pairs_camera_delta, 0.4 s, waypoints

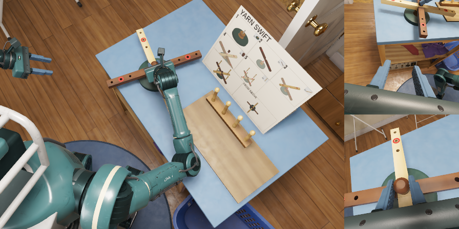R -74 -208 1114, -28 -43 86, 93 -35 12, 28. L -480 -186 1038, 72 5 69, 25 92 -32, 45. Base. Camera 1074, 0 -34 -94

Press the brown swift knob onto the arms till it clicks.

R: position x=+0 y=+6 z=+16 rotation rx=-0.2 ry=-0.2 rz=+0.2 grip=-28 | L: position x=+1 y=+0 z=+1 rotation rx=+0.0 ry=-0.1 rz=-0.6
